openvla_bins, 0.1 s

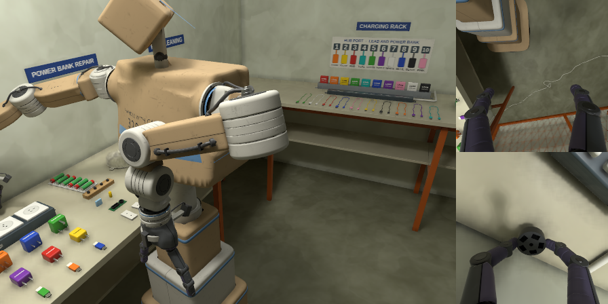R -894 202 1196, -11 89 45, 3 46 -89, 41, tips 0 -30 146, 0 28 146. L -135 261 683, 3 89 45, 79 25 -56, 126, tips 0 75 146, 0 -74 147. Base. Camera 1587, -4 -89 -46

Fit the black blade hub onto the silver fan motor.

133 123 119 128 125 126 51 128 128 128 128 128 128 128 128 128 128 128 128 255 128 128 128 128 128 128 128 128 128
